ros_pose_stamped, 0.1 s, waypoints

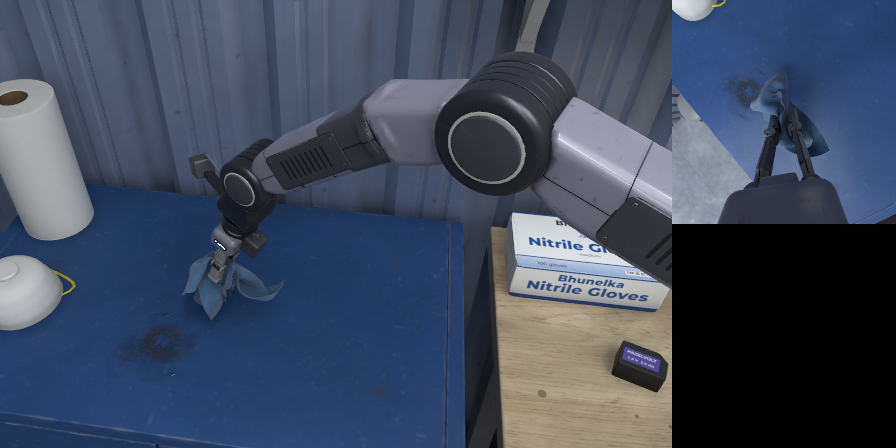R 622 231 114, 37 14 -92, 35 -94 0, 5. Camera 99 439 680, 59 -45 -67, -59 -80 1
pose: {position: {x: 0.6218, y: 0.2306, z: 0.1136}, orientation: {x: -0.964, y: -0.177, z: -0.196, w: 0.035}}
gripper: {position: 0.0055}

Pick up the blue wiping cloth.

pose: {position: {x: 0.6163, y: 0.2054, z: 0.1158}, orientation: {x: -0.972, y: -0.161, z: -0.172, w: 0.026}}
gripper: {position: 0.0045}
